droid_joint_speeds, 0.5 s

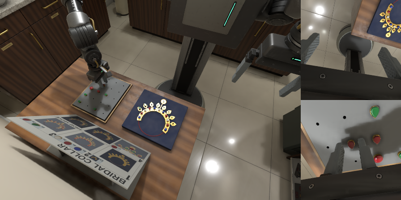R joints 102 55 -124 109 -65 -1 -125, 460 -408 42, 0 0 -100, 100 -7 0, 27. L joints 142 18 -122 97 -72 46 163, 500 180 382, 0 0 -100, 0 -100 0, 110. Torso joints 687. Base. Camera 826 -6 679, -49 -17 -85, -37 93 3

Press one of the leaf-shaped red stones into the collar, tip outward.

[-0.04, -0.01, 0.00, -0.02, 0.03, -0.02, -0.01, 0.75, 0.00, 0.00, 0.00, 0.00, 0.00, 0.00, 0.00, 0.00, 0.000, 0.000, 0.000, 0.000]
